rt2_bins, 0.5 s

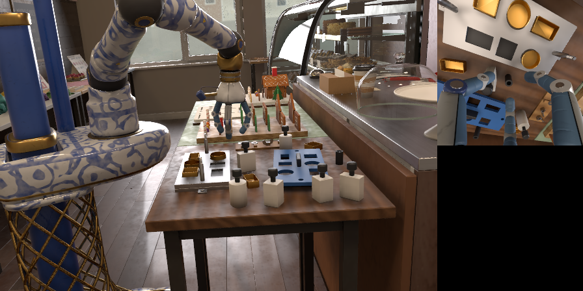R 366 -145 120, -2 8 -100, 61 79 6, 56, tips 0 -37 147, 31 18 147, -31 18 147. Base. Camera -184 -1176 411, 42 86 -27, 89 -46 -7

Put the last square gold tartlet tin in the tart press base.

0 217 126 142 123 128 72 138 128 128 128 128 128 128 128 128 128 128 128 128
